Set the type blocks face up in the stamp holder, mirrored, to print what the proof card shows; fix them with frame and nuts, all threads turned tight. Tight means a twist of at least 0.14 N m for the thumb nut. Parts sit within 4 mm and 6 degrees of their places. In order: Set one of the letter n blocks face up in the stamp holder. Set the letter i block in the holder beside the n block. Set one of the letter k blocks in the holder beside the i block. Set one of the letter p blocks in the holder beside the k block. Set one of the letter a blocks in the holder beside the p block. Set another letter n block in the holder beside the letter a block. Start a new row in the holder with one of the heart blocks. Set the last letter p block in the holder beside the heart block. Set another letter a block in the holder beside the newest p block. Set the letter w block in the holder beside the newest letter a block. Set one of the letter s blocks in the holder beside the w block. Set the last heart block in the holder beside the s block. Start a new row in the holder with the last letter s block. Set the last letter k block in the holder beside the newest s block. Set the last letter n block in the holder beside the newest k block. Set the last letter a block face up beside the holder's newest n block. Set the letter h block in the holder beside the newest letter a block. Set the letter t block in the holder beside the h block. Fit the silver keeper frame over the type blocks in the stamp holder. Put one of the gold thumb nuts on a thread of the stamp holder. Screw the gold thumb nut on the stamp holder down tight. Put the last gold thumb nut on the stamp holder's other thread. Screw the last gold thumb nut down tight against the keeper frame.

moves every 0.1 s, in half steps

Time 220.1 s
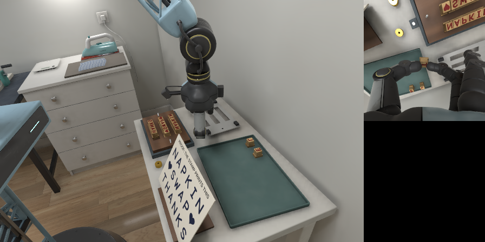C534 R501606386498600509509491599010t500482658i530602674m500515660r470595676e431447367

R391498535506596503500
R390500533506596501500
R388502529506594500500i500498501m500490495
R394502527506586500500t500506497e422468529
R406502524504576500500i500498501m500491495
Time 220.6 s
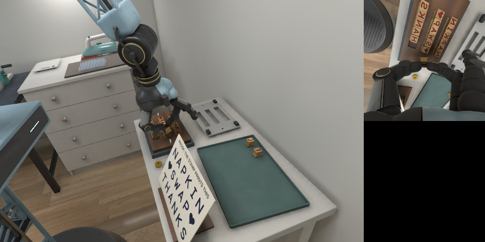C534 R473606394509599513580485558010t500482658i530599675m500515661r470595676e412437373

R429510518502558500500
R453516510500538500500
R476518504500518500500i500499500
R492514503500506500500
hold
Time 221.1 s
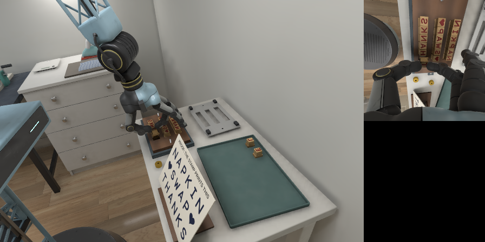C534 R463609396514598511594484530010t500482658i530597676m500515661r470595676e406436378

Ri500498501
hold
hold
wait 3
R500510500504504500500
R500518500506506500500
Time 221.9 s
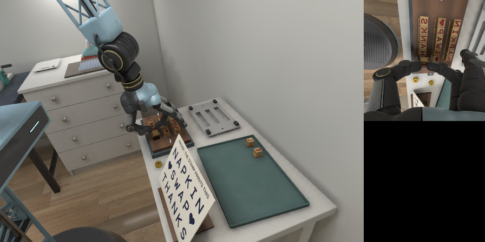C534 R463609397514598511594484531010t500482658i530595677m500515661r470595676e407436377

R500518500
R498512504
R497510506
R498510502
R498508498
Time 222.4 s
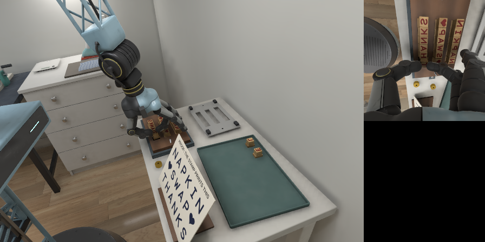C534 R462613397514598513595483528010t500482658i530595677m500515661r470595676e413438375

R494504498
R496502498496500502500
R500502500495500506500
R500504504491500509500
R502504500489500511500e483516558
